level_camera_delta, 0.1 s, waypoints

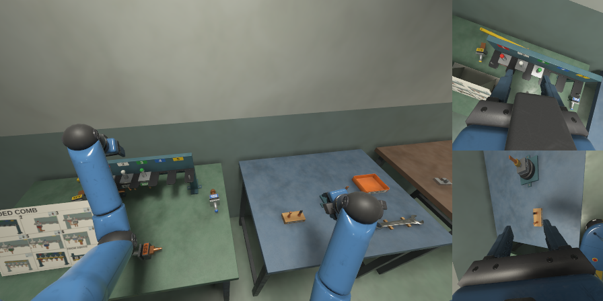R 374 576 340, 22 83 52, 22 47 -85, 63. L -443 474 499, -24 80 55, 95 6 32, 61. Base. Head 0 42. Camera 905, 0 67 74, 100 0 0

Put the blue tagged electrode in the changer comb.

R496498500500500500500 L495502500500500499500 B498541500 E503500
